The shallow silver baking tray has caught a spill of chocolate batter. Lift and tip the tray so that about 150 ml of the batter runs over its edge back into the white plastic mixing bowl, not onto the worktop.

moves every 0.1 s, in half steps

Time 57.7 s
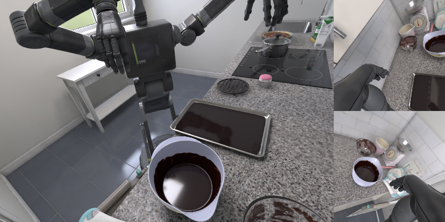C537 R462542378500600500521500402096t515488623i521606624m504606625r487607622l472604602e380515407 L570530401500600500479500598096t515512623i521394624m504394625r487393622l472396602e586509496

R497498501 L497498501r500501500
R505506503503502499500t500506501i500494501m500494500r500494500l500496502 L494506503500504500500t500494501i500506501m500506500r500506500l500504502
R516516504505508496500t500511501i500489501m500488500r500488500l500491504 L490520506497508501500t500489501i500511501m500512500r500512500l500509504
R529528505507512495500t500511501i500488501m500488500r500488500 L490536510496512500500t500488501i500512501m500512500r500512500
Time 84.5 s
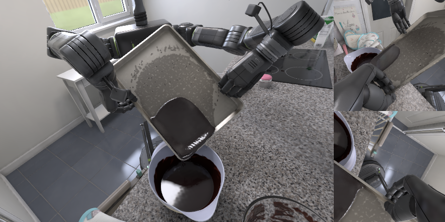C537 R465568361546555570433573486000t515544622i520561625m503556624r487555622l472557609e411527395 L539568369478581555578480560003t515463623i520445624m504444623r487445621l472443609e565552427

hold
hold
hold
hold
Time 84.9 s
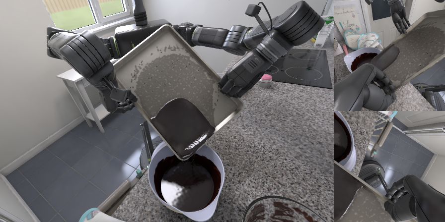C537 R465568361546555570433573486000t515544622i520561625m503556624r487555622l472557609e411527395 L539568369478581555578480560003t515463623i520445624m504444623r487445621l472443609e565552427

hold
hold
Rm501489495
hold
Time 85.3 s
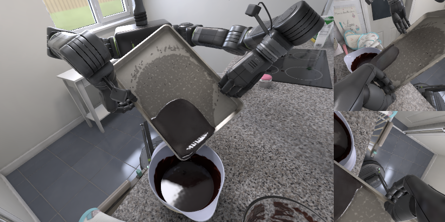C537 R465568361546555570433573486000t515544622i520561625m503556624r487555622l472557609e411527395 L539568369478581555578480560003t515463623i520445624m504444623r487445621l472443609e565552427

hold
hold
hold
hold
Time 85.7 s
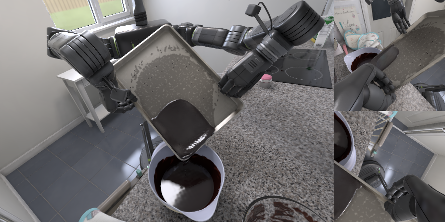C537 R465568361546555569433573486000t515544622i520561625m503556624r487555622l472557609e411527395 L539568369478581555578480560003t515463623i520445624m504444623r487445621l472443609e565552427

hold
Lt503474488i500513494m500503499
hold
hold
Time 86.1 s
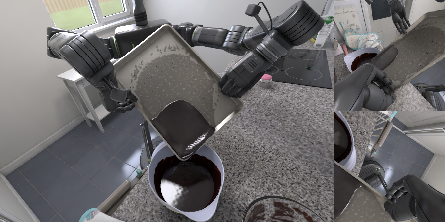C537 R465568361546555570433573486000t515544622i520561625m503556624r487555622l472557609e411527395 L539568369478581555578480560003t515463623i521445624m504444624r487445621l472443609e565552427

hold
hold
hold
hold
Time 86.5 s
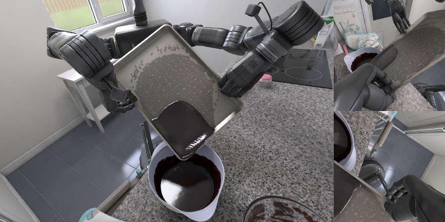C537 R465568361546555570433573486000t515544622i520561625m503556624r487555622l472557609e411527395 L539568369478581555578480560003t515463623i522445624m504444624r487445621l472443609e565552427

hold
hold
hold
hold
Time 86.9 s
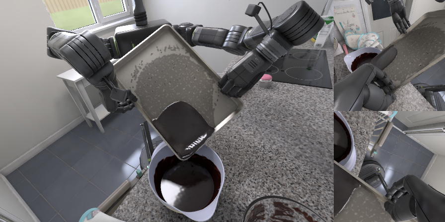C537 R465568361546555570433573486000t515544622i520561625m503556624r487555622l472557609e411527395 L539568369478581555578480560003t515463623i522445624m504444624r487445621l472443609e565552427

Rt500520490l499499500
R500492504 L496492503502500501500
hold
hold
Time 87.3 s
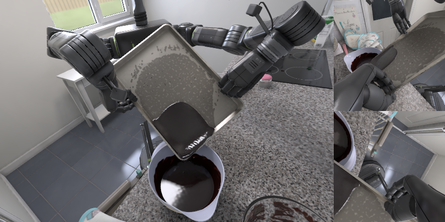C537 R465568362546555570433573486000t515544622i520561625m503556624r487555622l471556609e411527395 L539568369478580556578480560003t515463623i522445624m504444624r487445621l472443609e565552427

hold
R501492503e512494502
Re512494502 L495492504501500498500
R501492503501500498500
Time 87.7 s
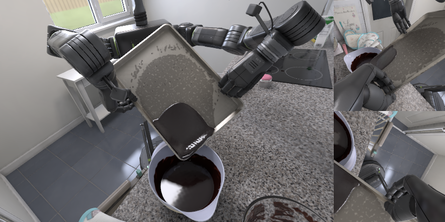C537 R465568361546555570433573486000t515544622i520561625m503556624r487555622l471556609e412526395 L539568369478580556578480560003t515463623i522445624m504444624r487445621l472443609e564552427

hold
L495492502
hold
hold
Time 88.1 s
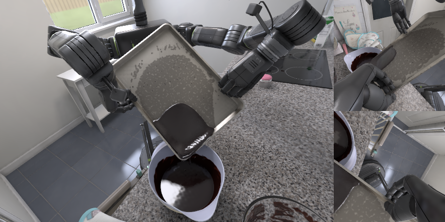C537 R465568361547554570434574487000t515544622i520561625m503556624r487555622l471556609e412526395 L539568369478580556578479560003t515463623i522445624m504444624r487445621l472443609e564551427

R500492504 L495494504
hold
Rl501499500
hold
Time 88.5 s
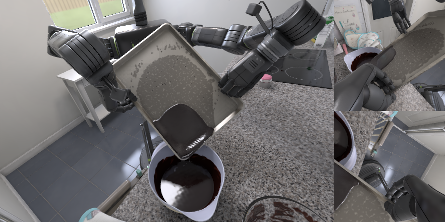C537 R465568361547554570434574487000t515544622i520561625m503556624r487555622l472556609e412526395 L539568369478580556578479560003t515463623i522445624m504444624r487445621l472443609e564551427

hold
hold
hold
hold
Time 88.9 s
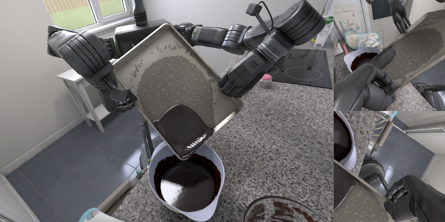C537 R465568361547554570434574487000t515544622i520561625m503556624r487554622l472556609e412526395 L539568369478580556578479560003t515463623i522445624m504444624r487445621l472443609e564551427

Lt504474489r501506497
hold
hold
hold
